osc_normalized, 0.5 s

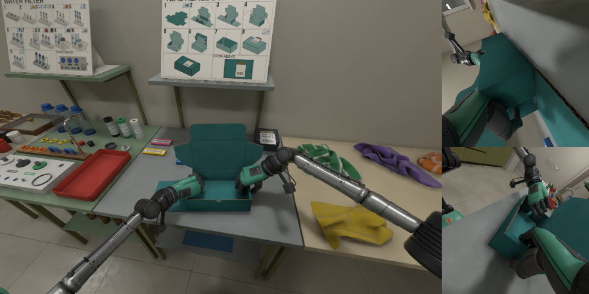R 473 -71 31, 7 1 -100, -7 100 0, 6, tips 17 38 121, 21 58 122, 4 60 123, -13 63 121, -28 66 109. L 512 142 51, 94 6 -35, -7 100 0, 0, tips 18 -36 107, 20 -50 108, 7 -45 62, -10 -43 56, -22 -42 51. Base. Head 4 38. Camera 100 5 561, 77 6 -63, 7 -100 0

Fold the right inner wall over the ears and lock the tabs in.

[0.000, -0.025, 0.026, 0.000, 0.000, 0.000, 1.00, -0.006, 0.031, -0.004, -0.002, -0.041, -0.010, 0.002, -0.040, -0.007, 0.000, -0.022, 0.000, -0.001, -0.037, 0.000, 0.000, 0.000, 0.000, 0.000, 0.000, 0.000, 1.00, 0.000, 0.000, 0.000, 0.000, 0.000, 0.000, 0.000, 0.000, 0.000, 0.000, 0.000, 0.000, 0.000, 0.000, 0.000, 0.000, 0.000, 0.000, 0.000, 0.000]
